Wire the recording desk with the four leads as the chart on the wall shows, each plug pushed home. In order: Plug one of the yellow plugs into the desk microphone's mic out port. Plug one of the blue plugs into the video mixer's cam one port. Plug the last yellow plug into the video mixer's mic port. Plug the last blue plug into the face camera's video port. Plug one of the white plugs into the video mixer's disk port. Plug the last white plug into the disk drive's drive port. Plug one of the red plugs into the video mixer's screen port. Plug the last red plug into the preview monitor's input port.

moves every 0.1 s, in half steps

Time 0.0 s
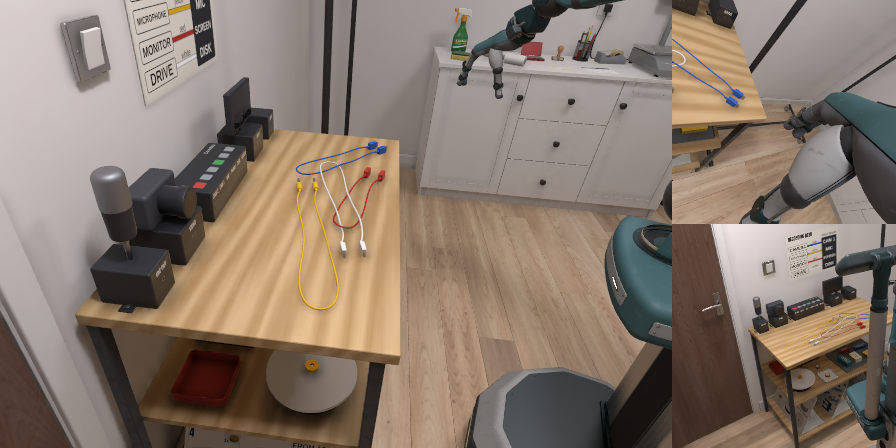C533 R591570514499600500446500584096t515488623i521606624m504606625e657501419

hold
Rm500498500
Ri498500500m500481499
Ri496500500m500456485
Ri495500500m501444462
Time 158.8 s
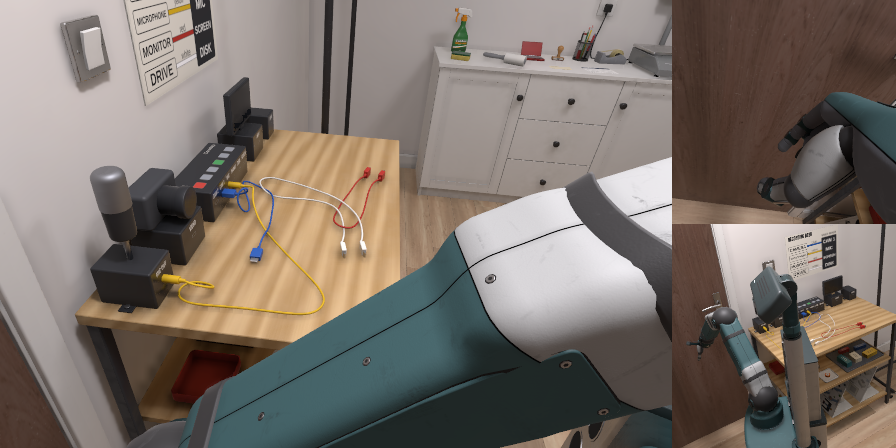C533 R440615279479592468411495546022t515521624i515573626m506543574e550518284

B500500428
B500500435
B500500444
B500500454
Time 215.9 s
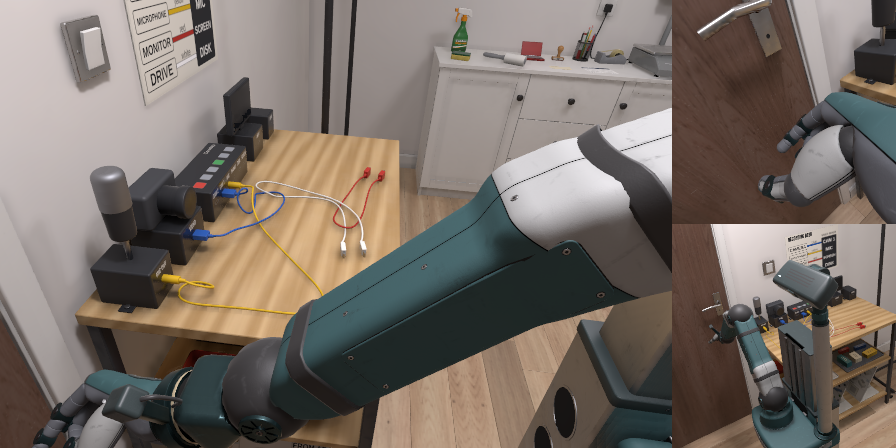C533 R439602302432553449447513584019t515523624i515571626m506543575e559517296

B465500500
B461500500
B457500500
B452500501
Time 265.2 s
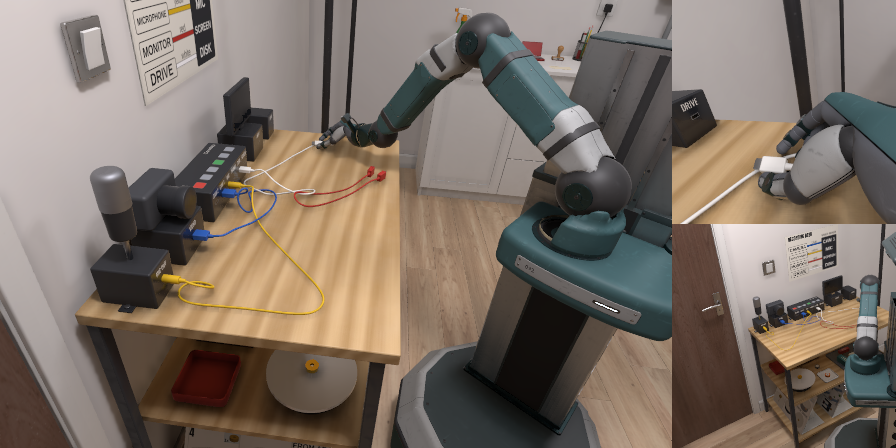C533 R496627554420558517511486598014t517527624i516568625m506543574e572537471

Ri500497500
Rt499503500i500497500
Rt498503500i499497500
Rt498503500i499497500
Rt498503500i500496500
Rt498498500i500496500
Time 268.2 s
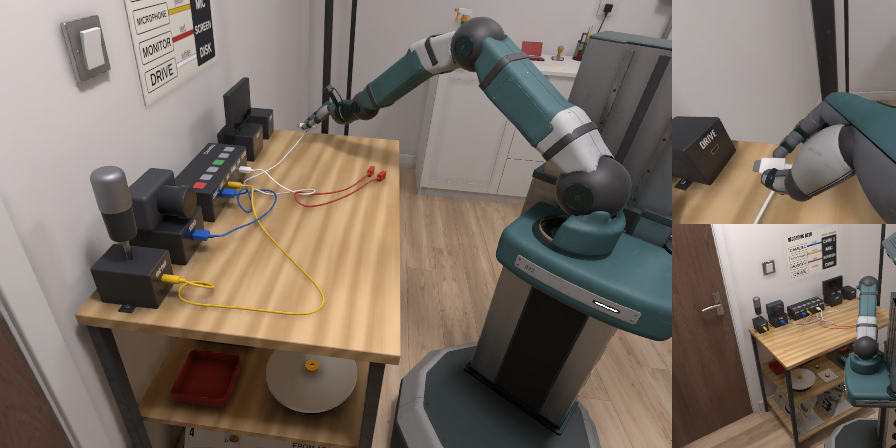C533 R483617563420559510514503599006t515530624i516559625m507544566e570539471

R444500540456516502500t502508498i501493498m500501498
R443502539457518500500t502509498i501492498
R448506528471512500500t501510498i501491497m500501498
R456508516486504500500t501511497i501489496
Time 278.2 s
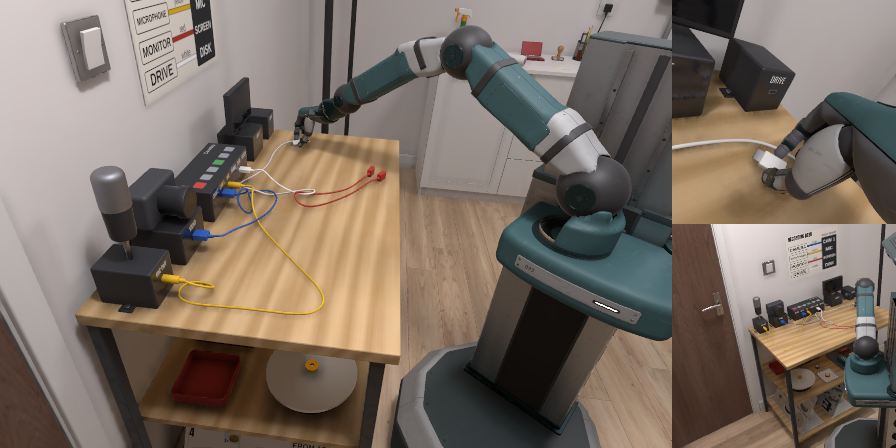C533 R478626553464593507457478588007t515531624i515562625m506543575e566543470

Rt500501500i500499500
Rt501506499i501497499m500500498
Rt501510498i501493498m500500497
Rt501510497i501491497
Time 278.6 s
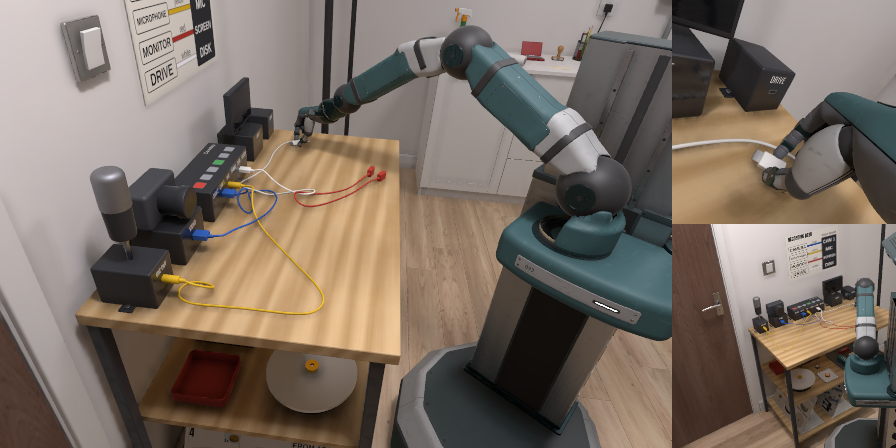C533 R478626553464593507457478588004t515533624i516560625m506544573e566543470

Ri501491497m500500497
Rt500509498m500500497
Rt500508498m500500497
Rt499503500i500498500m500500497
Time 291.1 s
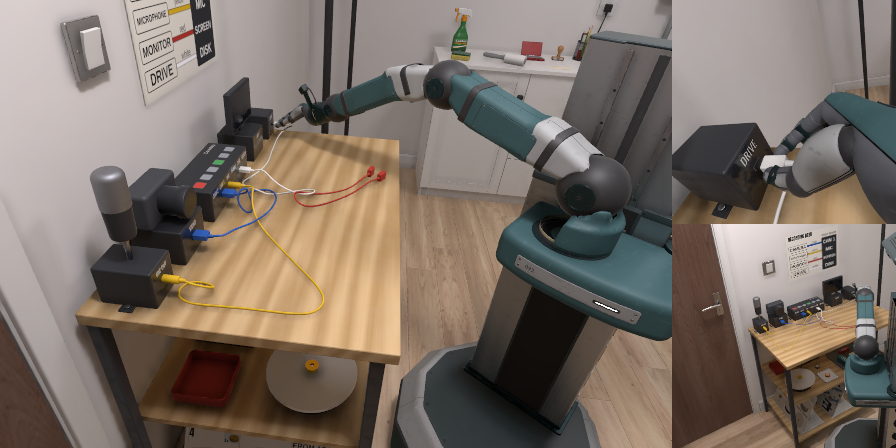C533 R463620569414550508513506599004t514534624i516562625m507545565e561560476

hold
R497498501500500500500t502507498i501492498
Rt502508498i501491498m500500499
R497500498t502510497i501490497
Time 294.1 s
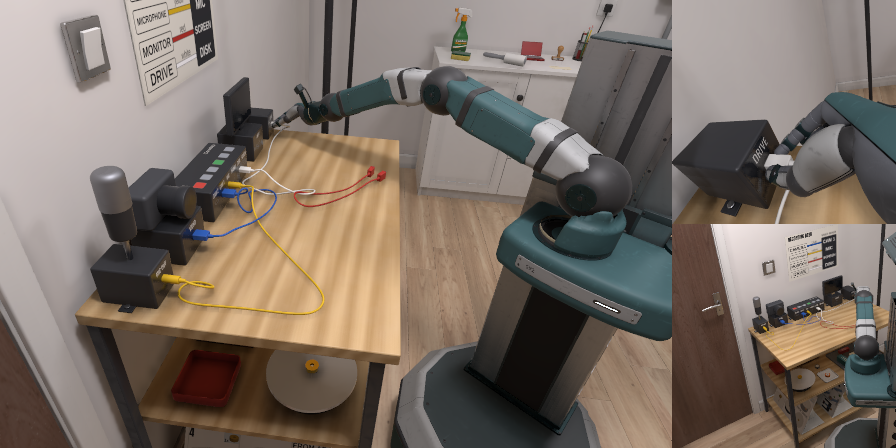C533 R460620569414551507512506599003t513536624i515562625m507545563e560563476

Rt501503499i500496499
R494502501t499500500i500502500
Rt500498500i500504500
Rt500496500i500505500
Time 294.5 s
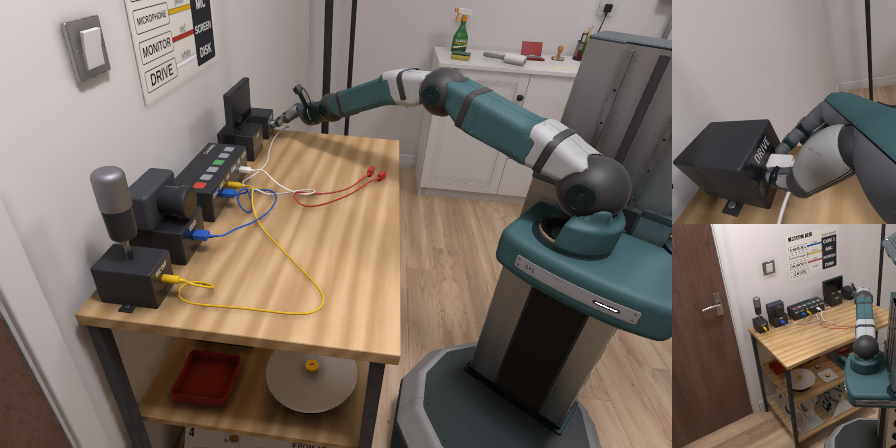C533 R459620569414551507512506599006t513534624i515565625m507545563e560564476

R499502502t501492500i500506500m500499505
Rt502492500m500499506
Ri500504500m500500506
R502498501i500501500m500500506
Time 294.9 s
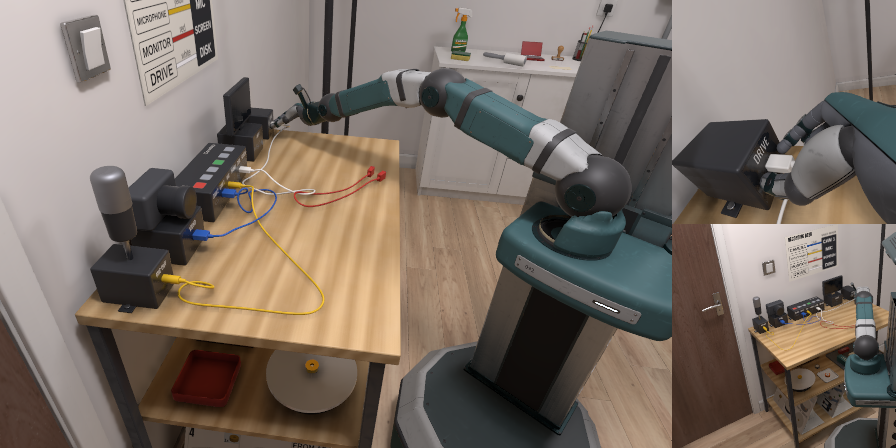C533 R459620569414551507512506599016t515526624i515571625m507544569e559564476

R509486501498502499500i500498500m500500506
R519472503495502497500t500500501i500497500m500499504
R529462500494502494500m500500502
R537458491493502493500t500498500i500501500
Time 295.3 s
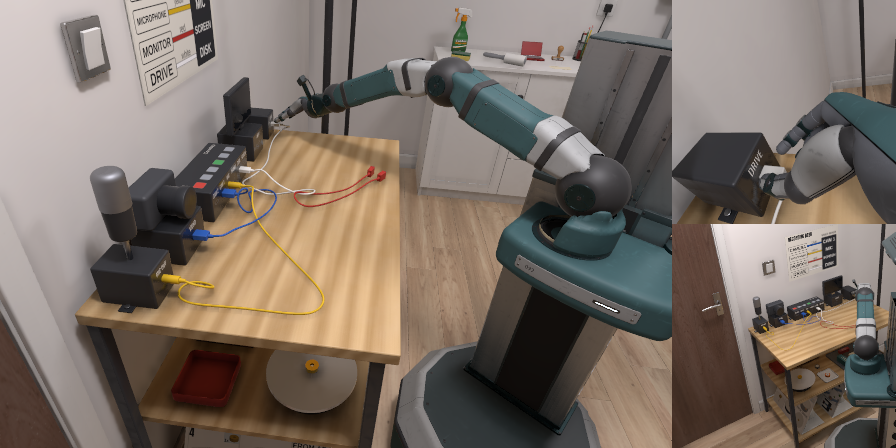C533 R464614569416554507514509599015t515526625i515568625m507543573e561559475

R546456471493502493500t500498500m500500501
R555458450493500493500
R556458438493500493500
R552462436494500494500
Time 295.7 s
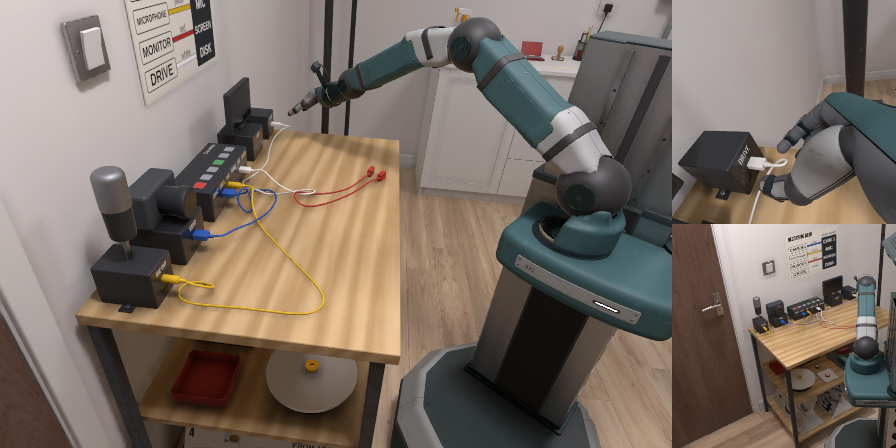C533 R476605559418557505515513598018t515524624i515570625m507543574e568539469

R540472447495500497500
R526480462495500497500
R511492481
R503498492
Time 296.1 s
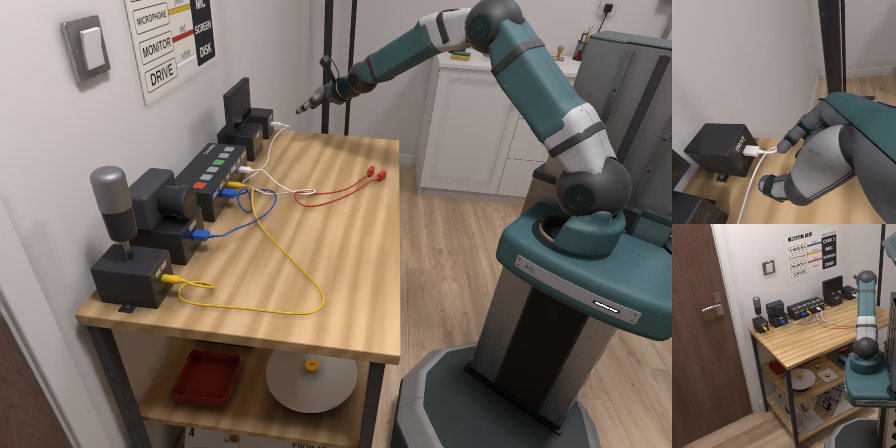C533 R481602553419559504515515598018t515524624i515570625m507543574e573529463

hold
R498500499
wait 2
R499500483501498498500
R498500463501496498500
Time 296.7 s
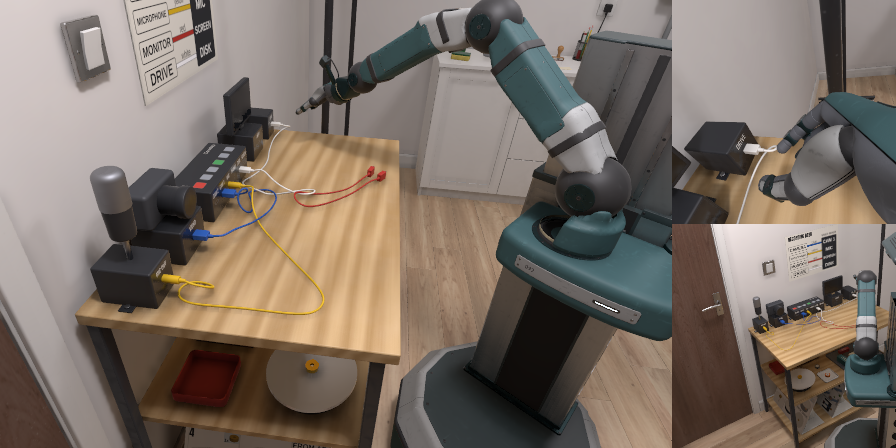C533 R481602551420559503514515598018t515524624i515570625m507543574e573528463

R497498440500494500500
R495498425500492500500
R494500412500490500500
R494500405500488500500
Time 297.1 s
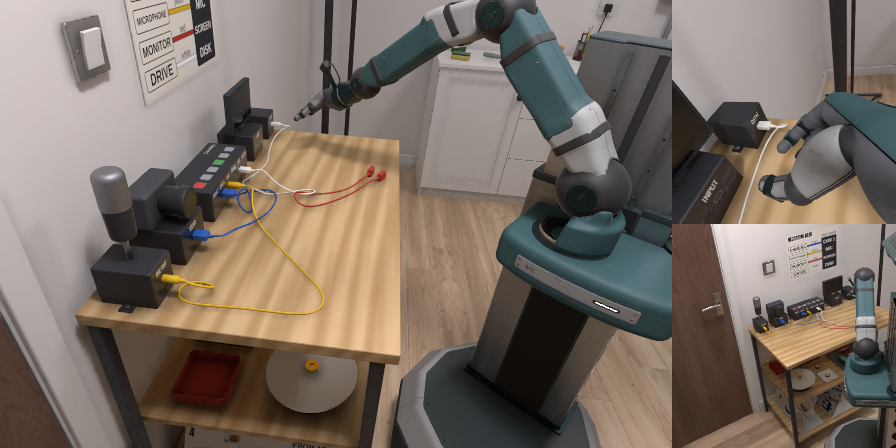C533 R480602536419559499509514599018t515524624i515570625m507543574e575522456

R493500402500488500500
R493500402498488499500
R492502401498486499500
R491500402500486500500
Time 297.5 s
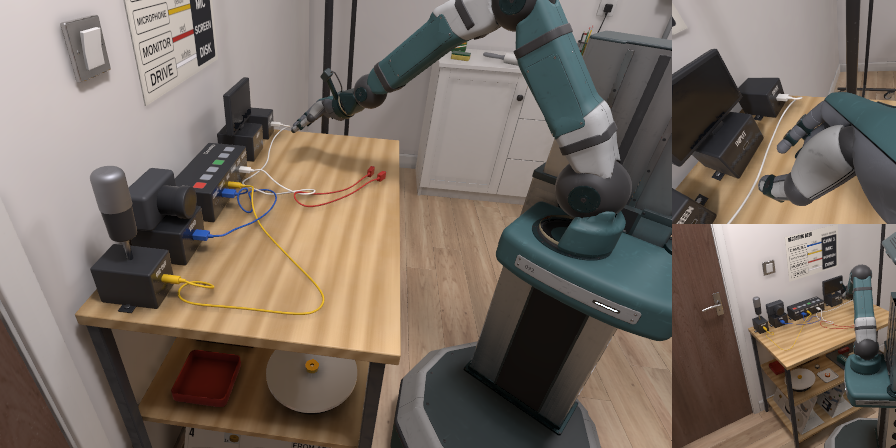C533 R479602516420559491500514599018t515524624i515570625m507543574e578516447

R491500410500486500500
R493500421498488499500
R495500439498490499500
R495500458
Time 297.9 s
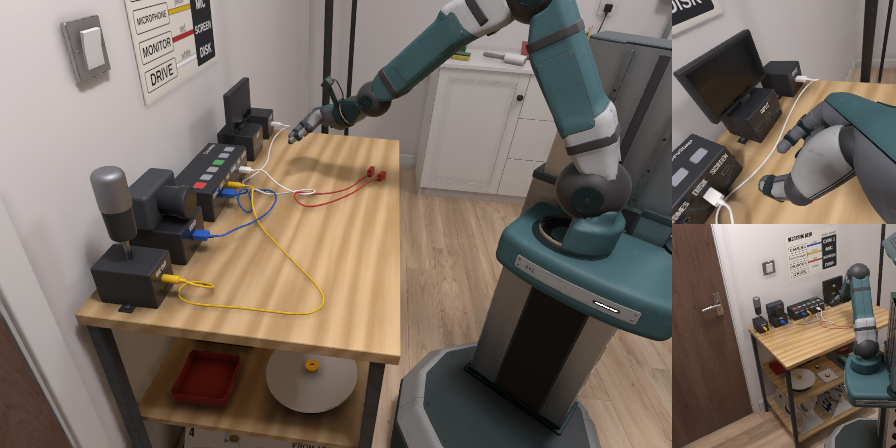C533 R479602499421559485492515599018t515524624i515570625m507543574e580512441

R496500478500496500500
hold
hold
hold
hold
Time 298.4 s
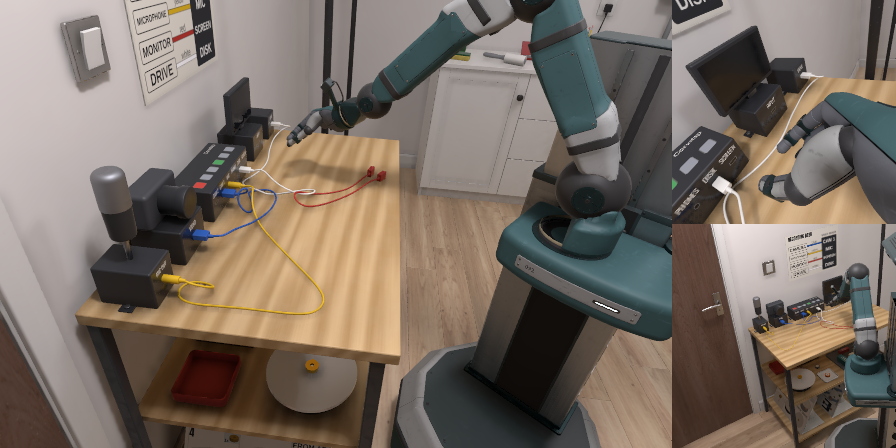C533 R478602496421559483490514598018t515524624i515570625m507543574e580512440

hold
R499500497 B500500502
B500500511
R500500500 B500500525
R500500500 B500500538
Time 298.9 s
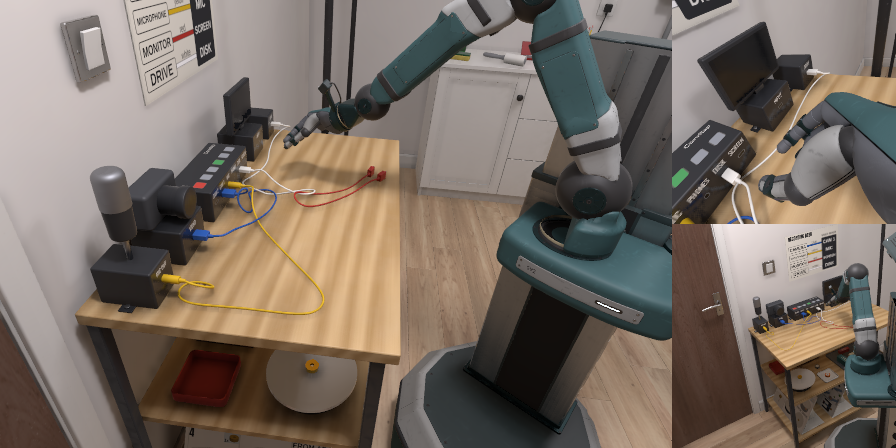C533 R476602491422559480487515598018t515524624i515570625m507543574e579512438

B500500550
R499500497 B500500559
B500500567
B500500573
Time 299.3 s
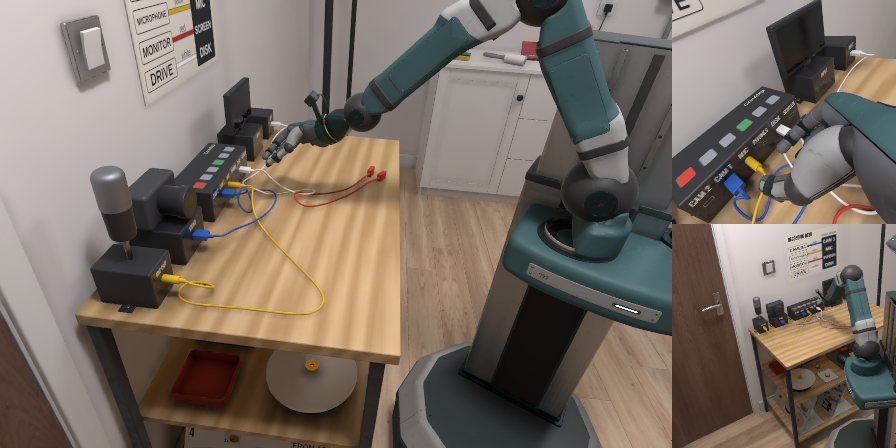C533 R467602465426559467470515594018t515524624i515570625m507543574e578512430

R500498500500500500500 B500500577
B500500578
B500500576
B500500571
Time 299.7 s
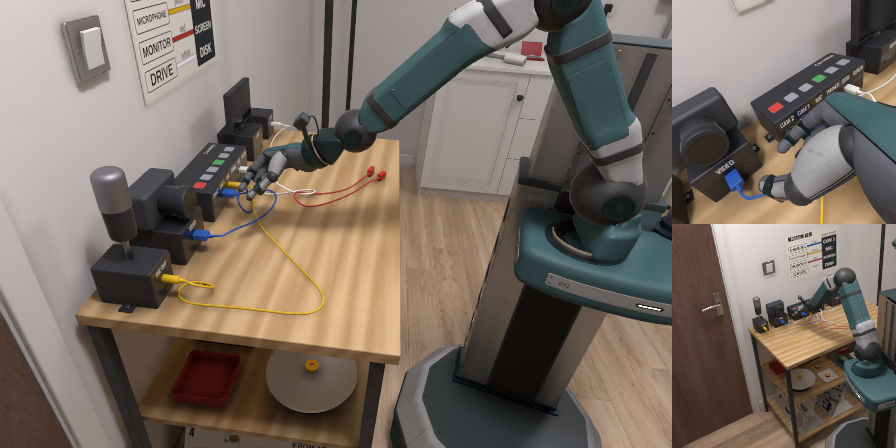C533 R462602427436559452450515585018t515524624i515570625m507543574e579512419

B500500566
B500500558
B500500548
R500500500 B500500536
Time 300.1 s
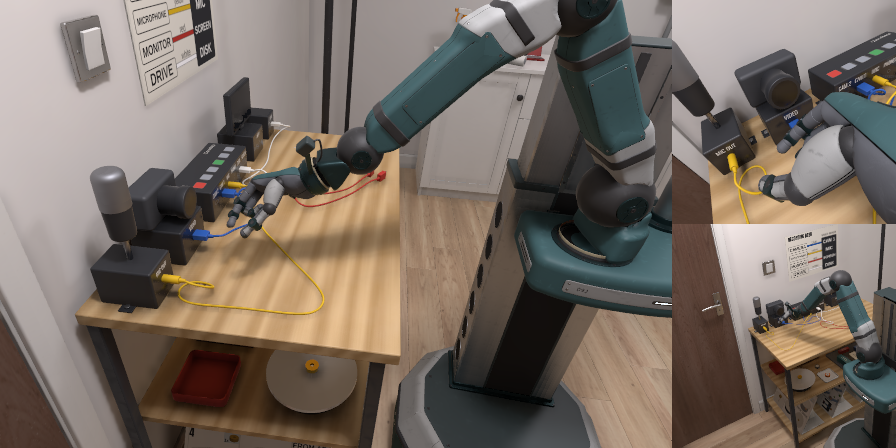C533 R465602399445559441436515575018t515524624i515570625m507543574e581512411

B500500524
R499500502 B500500511
B497500502
B490500499
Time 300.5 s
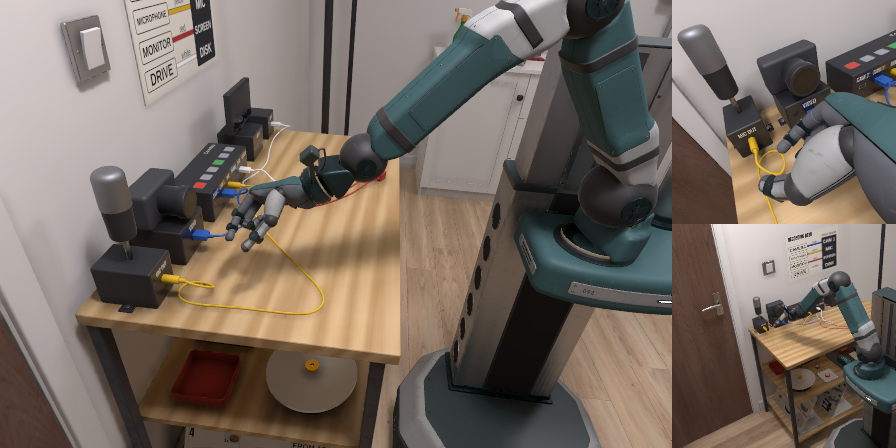C533 R466602392448559439432515572018t515524624i515570625m507543574e581512409

R502500501 B482500499
B474500499
B467500500
B460500500
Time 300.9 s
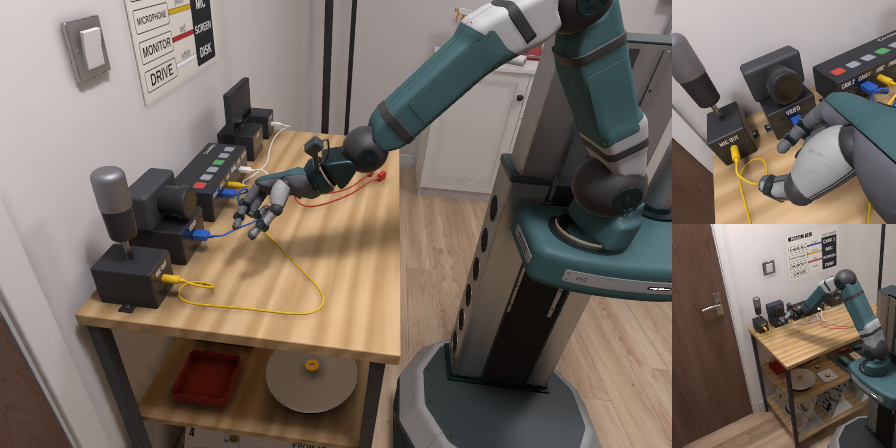C533 R467602403448559439432515572018t515524624i515570625m507543574e583512419

B454500500
B448500500
B443500501
B438500501
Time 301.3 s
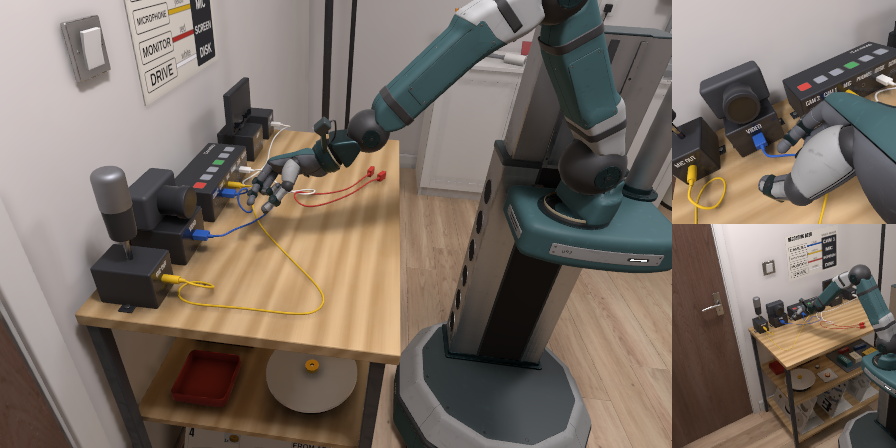C533 R470602424448559439432515572018t515524624i515570625m507543574e586512440

B434500501
B431500501
B429500501
R500500500 B427500501
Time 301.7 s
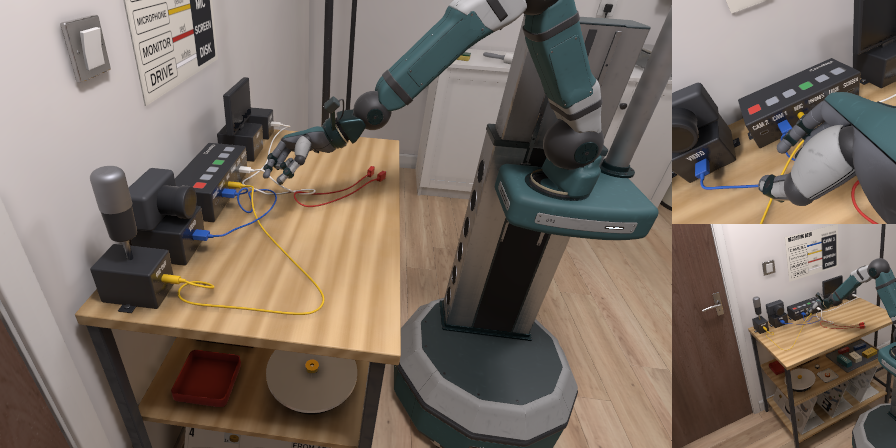C533 R474602452448559439432515572018t515524624i515570625m507543574e589512469

B427500501
B428500501
B429500501
B430500501
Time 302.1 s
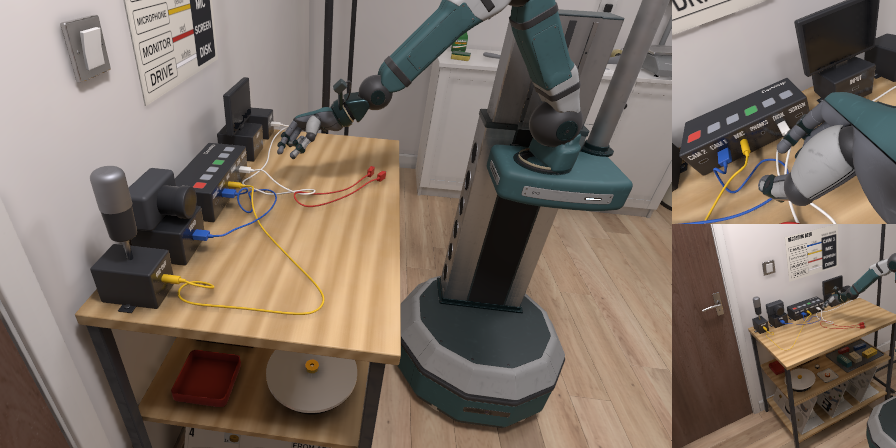C533 R478602483448559439432515572018t515524624i515570625m507543574e593512500

B433500501
B437500501
B442500501
B447500501
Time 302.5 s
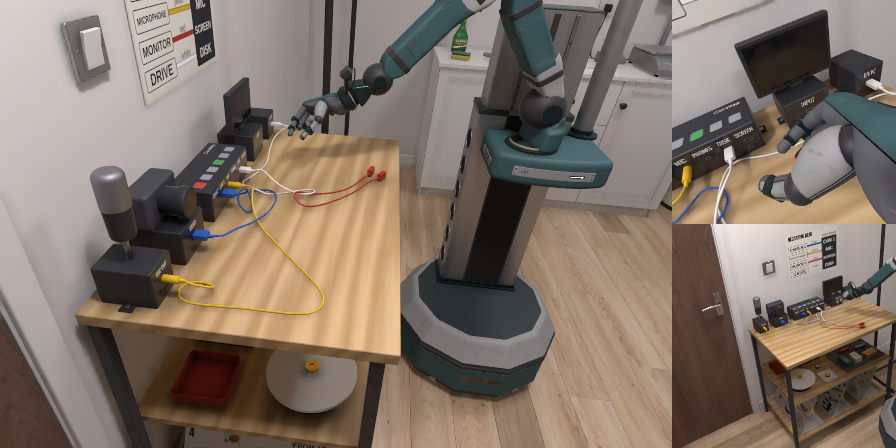C533 R481602509448559438432515572018t515524624i515570625m507543574e597512527

B452500500
B458500500
B465500500
B472500501
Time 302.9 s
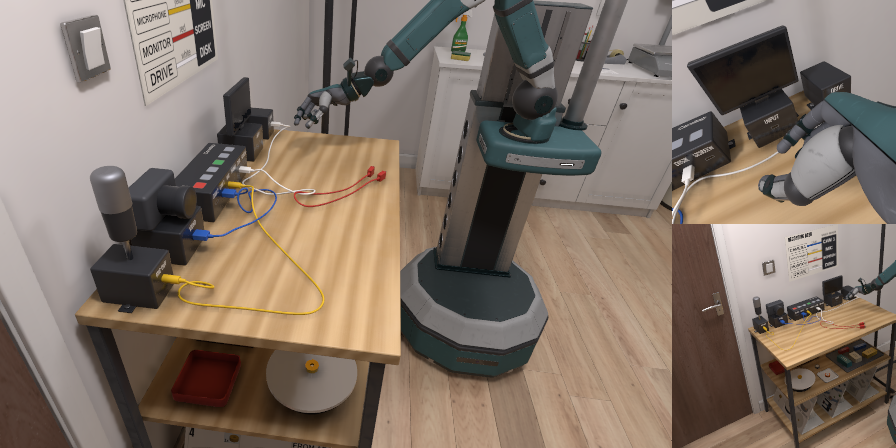C533 R484602527448559438432515572018t515524624i515570625m507543574e599512545

B480500501
B488500500
hold
hold
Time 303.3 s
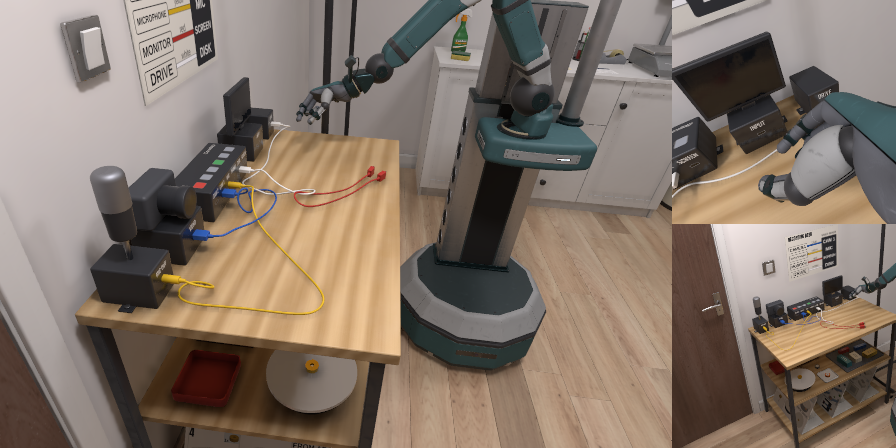C533 R484602533448559438432515572018t515524624i515570625m507543574e600512551

hold
hold
R503500499t500501500i500499500
R516504494504498498500t500504499i500497499
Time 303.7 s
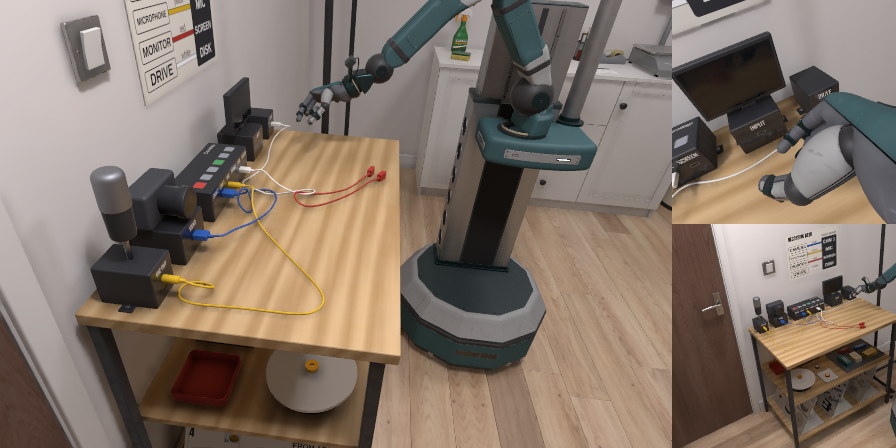C533 R485602533448559438432515572018t515524624i515570625m507543574e600512551

R534506489507494497500t501501500i500499500
R553510482509490494500
R568514478513486492500t500499500
R584518472516482491500
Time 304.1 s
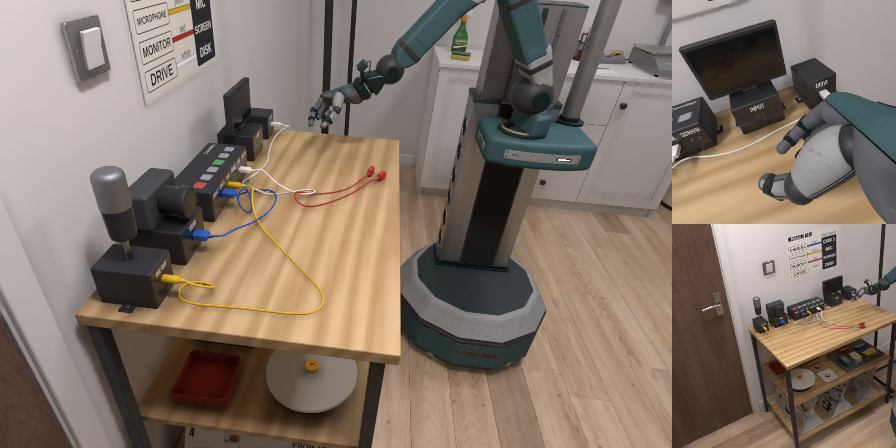C533 R495605530455565439427513568016t515525624i515569625m507543574e605509550

R594520467517480489500
R598522465518478488500
R599522463518476488500
R598522462517474489500
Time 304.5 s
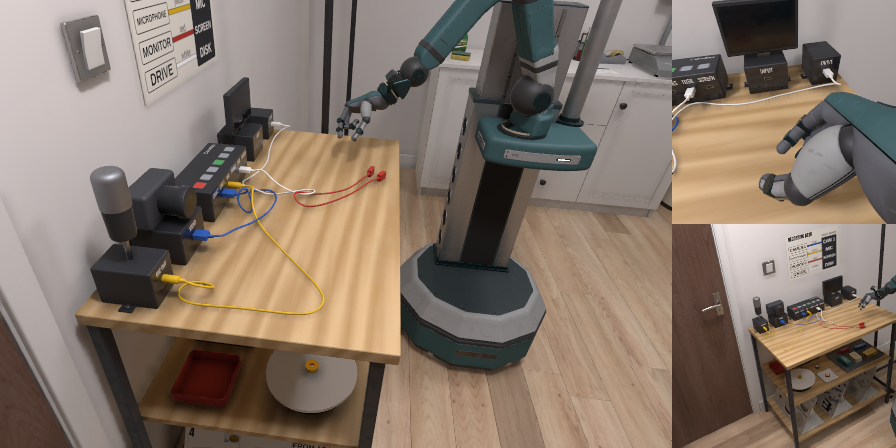C533 R516610524470576442418511557016t515525624i515569625m507543574e616504549

R595520462517474489500
R584520467516476491500
R572516471513478492500
R552512477509484494500
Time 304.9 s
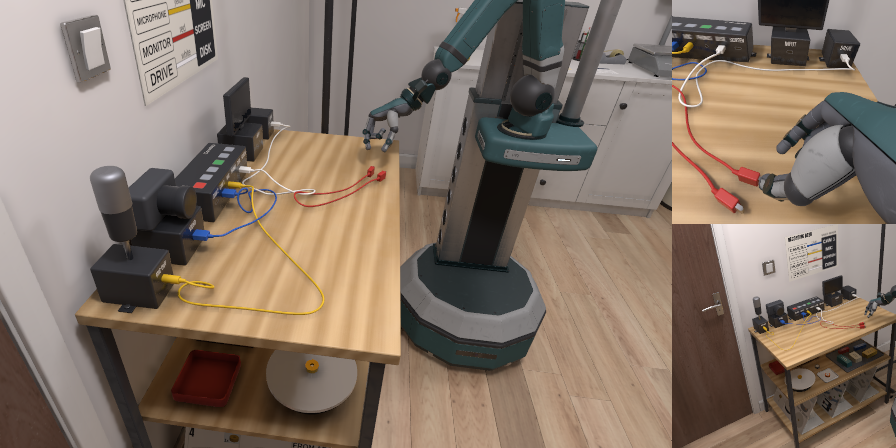C533 R534614518484583447410510543016t515525624i515569625m507543574e625502549

R536508483505488496500
R518504491
R506500494501498498500
hold
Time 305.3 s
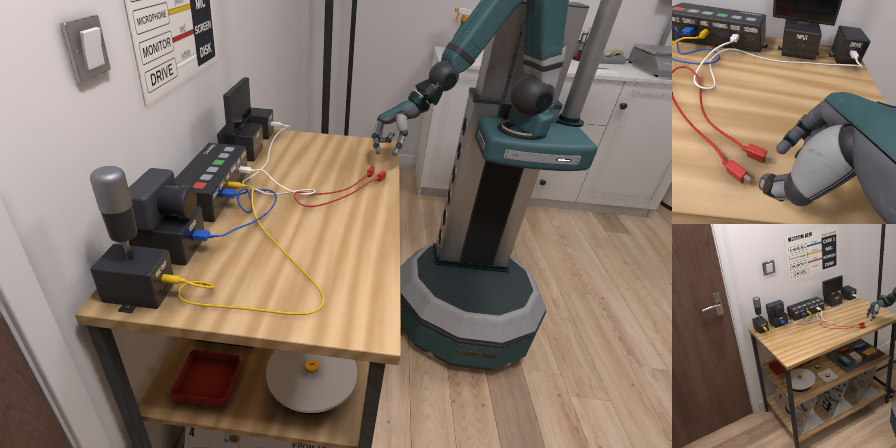C533 R539615516488585448408511539016t515525624i515569625m507543574e628502550

hold
hold
R500500500
R492506497499500502500t500501500i500498500
R480514494498500506500t500505499i500494499m500500498
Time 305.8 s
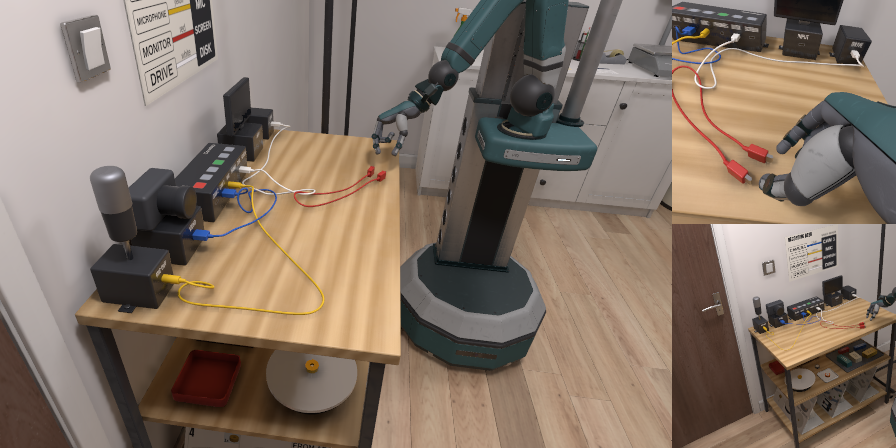C533 R539615515488585448408510539016t515525624i515569625m507543574e627502549

R469524489497500508500t500501500i500498500m499500500
R460532485497500512500t500505499i500495499m500500499
R464536486498498511500t500499500i500499500m500500501
R476534486497498508500t500504500i500495499m500500499
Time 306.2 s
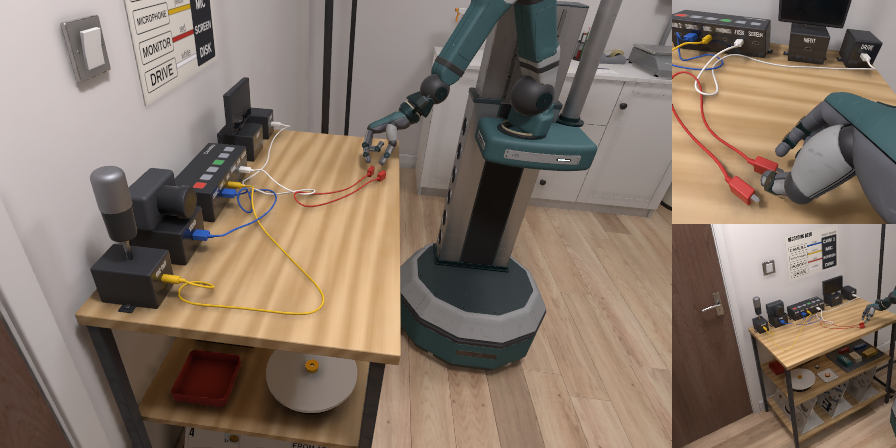C533 R531622513483583447408505538010t515529623i515564625m507543573e615505546

R488530489t500499501i500499500m500500501
R494528491499498502500t500504499i500496499m500500499
R496520495t500498501i500504501m500500501
R499510497
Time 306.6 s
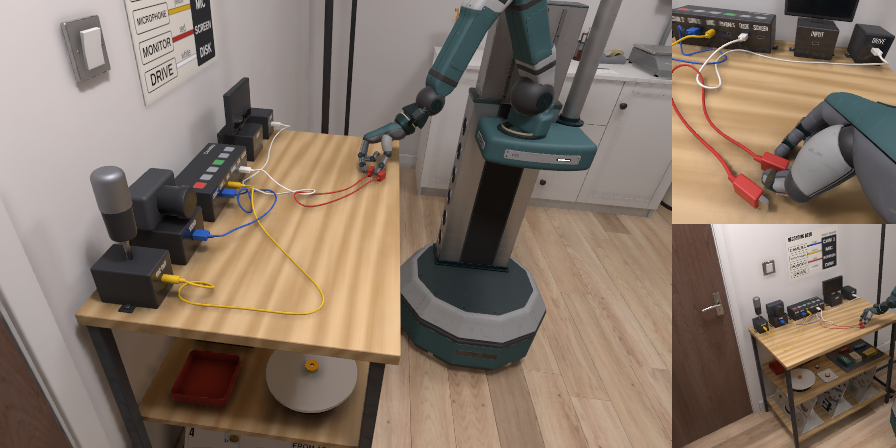C533 R529627511482582446407504537007t515530623i516562624m507543573e608508543

hold
Ri499504501
Rt500506500i500498501
hold
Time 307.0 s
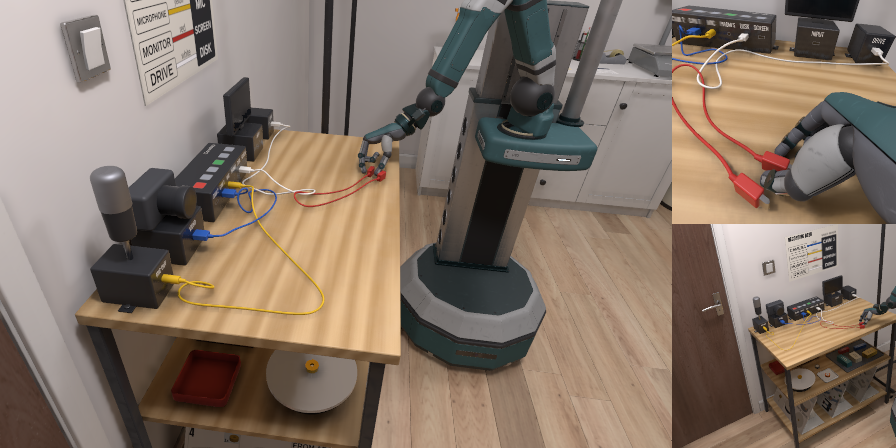C533 R529627510481582446407503537008t515530625i516563626m507543574e608508543

Ri500496500
R500502500t500505500i500494500
Rt500505500i500494500
Ri500494500
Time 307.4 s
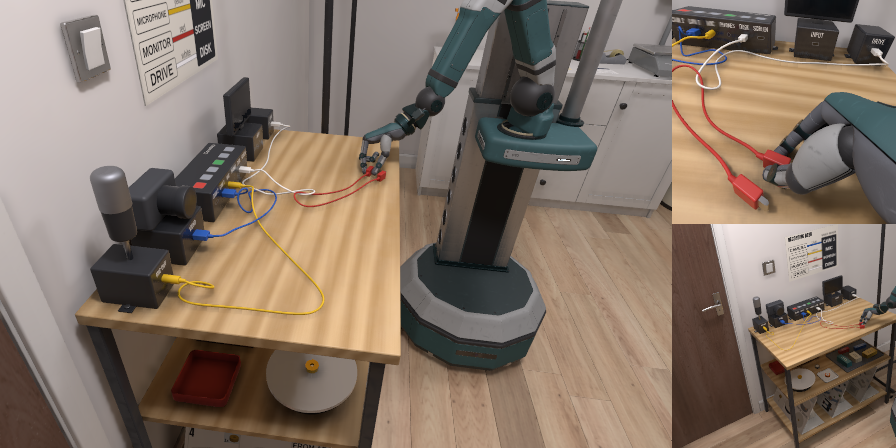C533 R529627511481582446407503537001t515535625i516560626m506543574e608508543

Rt500502499i500496499
R501496498t500507497i501492496m500500498
R501484498t501512496i502487495m500500497
R500470500t501512496i502489496
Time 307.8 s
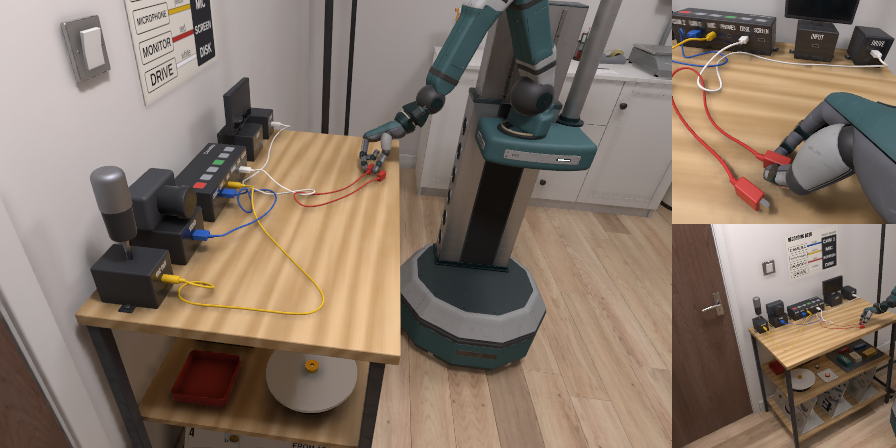C533 R529625510482582446407503537000t515536624i516558625m507543572e609508544

R502462501t501507498i501494498m500500497
R500464500t501506498i501495498m500500497
R500470500m500500497
R500480500m500500497
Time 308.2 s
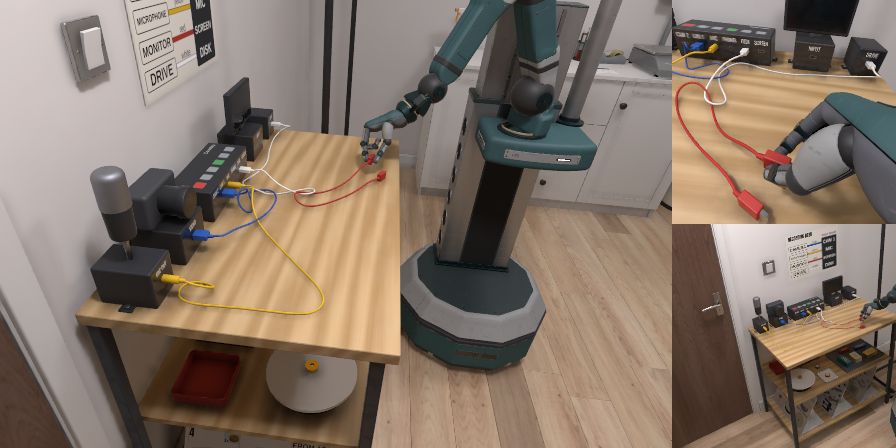C533 R529618511481582446407503537000t515536624i516559625m507543569e616505546

Rm500500497
hold
hold
R497498498508492498500m500501499
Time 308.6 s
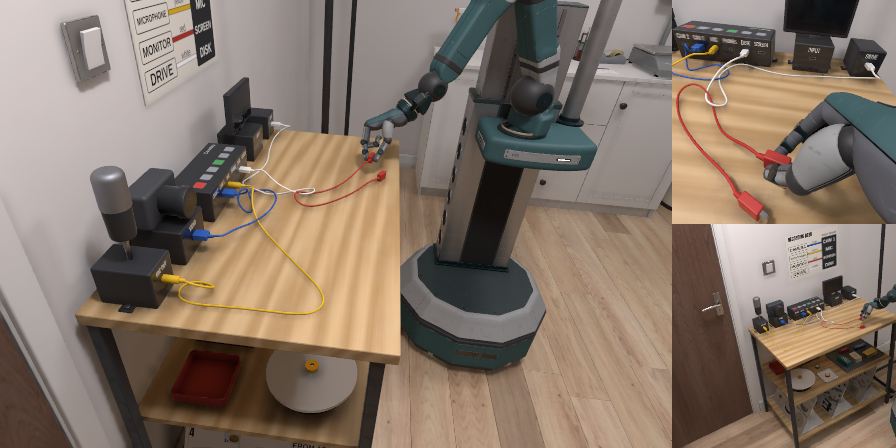C533 R529618511482582446407503536000t515536624i516559625m507543566e617504546

R492498497521484494500
R488498497530472491500
R486498496537464488500
R484498494541458486500
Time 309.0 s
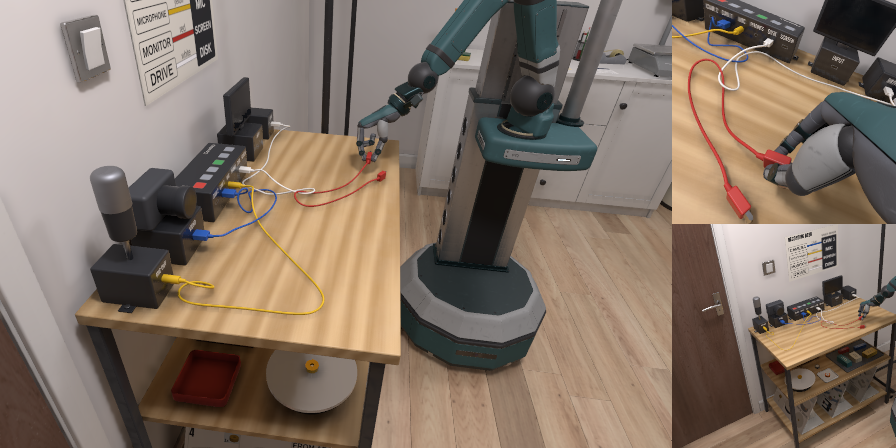C533 R527618510498594465401504516001t515536624i516559625m507544566e616505546

R483498493542452485500
R483500493539450485500
R483500493537448484500
R486500493534448485500
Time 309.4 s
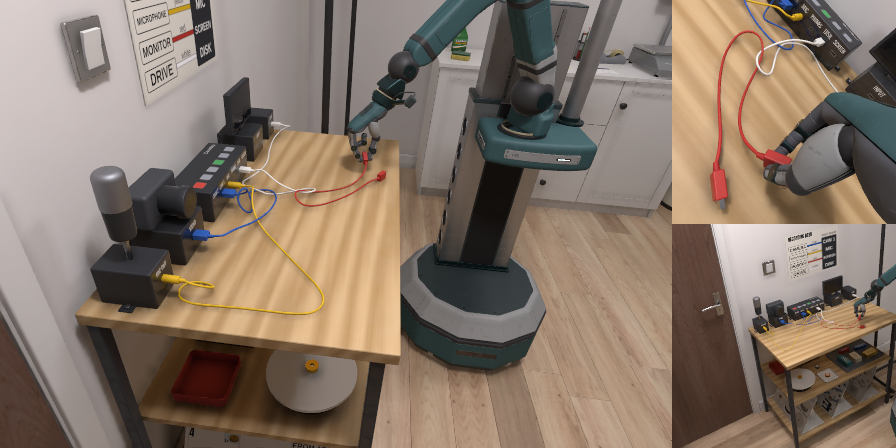C533 R524618510517599496403516482001t515536624i516559625m507544566e610507543

R486500493533446483500
R486502493531444482500
R486502493527444482500
R488502492524444482500
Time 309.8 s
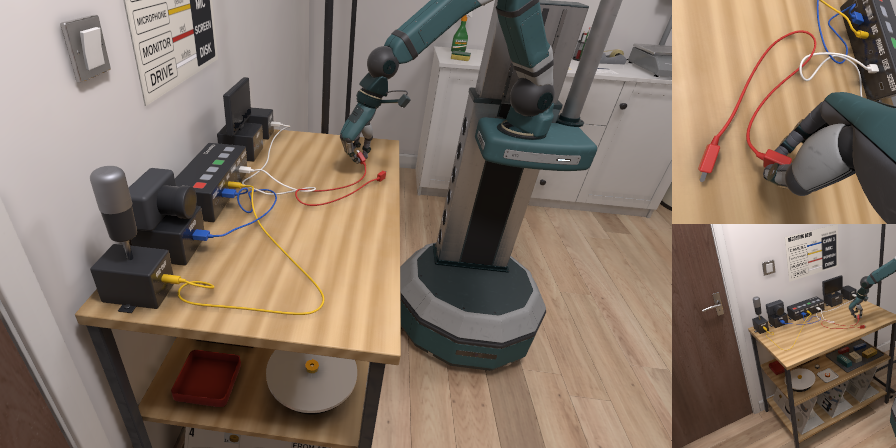C533 R522618510525593526421535450001t516536624i516559625m507544566e602512540

R488502492522442481500
R487504494521442480500
R489504495517442478500
R491502496516442477500
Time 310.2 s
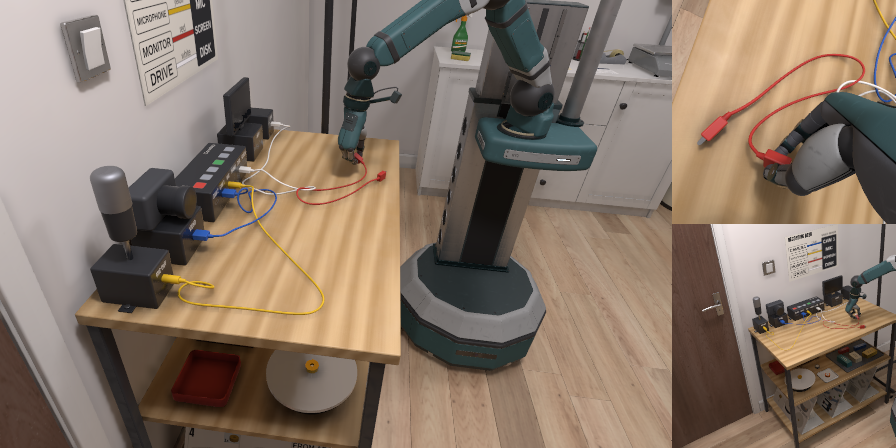C533 R519618510522584549455553429001t516536624i516559625m507544566e593518535

R491502496513440477500
R489504498511440476500
R489502498507440476500
R489502498505440474500
